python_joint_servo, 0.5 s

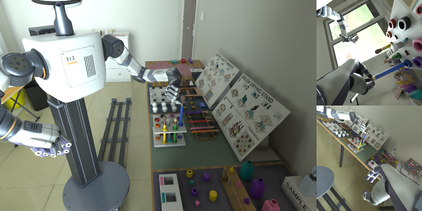R joints 40 84 -31 118 116 -72 -27, 401 -300 274, -15 9 -98, 50 87 0, 33, tips 16 23 124, 24 71 125, 6 71 125, -10 40 66, -21 39 59. L joints -13 44 14 121 109 -48 -136, 492 260 226, 94 -27 -22, 26 96 -7, 0, tips 16 -36 124, 17 -58 125, 7 -45 62, -10 -43 56, -22 -41 51. Torso joints 687. Base. Camera 912 -440 680, -54 67 -51, 78 62 -1
right.servo_j([0.699, 1.467, -0.534, 2.061, 2.024, -1.255, -0.467])
right.gripper.move(0.033)
right.move_thumb(0.016, 0.023, 0.124)
right.move_index(0.024, 0.071, 0.125)
right.move_middle(0.006, 0.071, 0.125)
right.move_ring(-0.010, 0.040, 0.066)
right.move_little(-0.021, 0.039, 0.059)
left.servo_j([-0.221, 0.766, 0.244, 2.104, 1.911, -0.838, -2.373])
left.gripper.move(0.000)
left.move_thumb(0.016, -0.036, 0.124)
left.move_index(0.017, -0.058, 0.125)
left.move_middle(0.007, -0.045, 0.062)
left.move_ring(-0.010, -0.043, 0.056)
left.move_little(-0.022, -0.041, 0.051)
torso.move(0.687)
base.move(0.000, 0.000, 0.000)

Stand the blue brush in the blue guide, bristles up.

right.servo_j([0.700, 1.466, -0.533, 2.061, 2.023, -1.256, -0.466])
left.servo_j([-0.246, 0.713, 0.205, 2.046, 1.904, -0.847, -2.509])
left.move_thumb(0.017, -0.045, 0.121)
left.move_index(0.018, -0.049, 0.122)
left.move_little(-0.021, -0.041, 0.052)
